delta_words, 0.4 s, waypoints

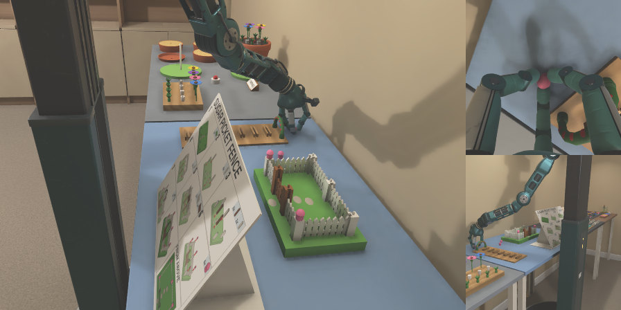R 240 540 1108, 23 97 7, -93 24 -26, 14, tips 0 -15 152, 13 7 152, -15 8 152. Base. Camera 559, 3 51 86, 100 -5 0

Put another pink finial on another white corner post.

R up 5 near 1 tipaway 0 close 14t500504498i495497498m505498498
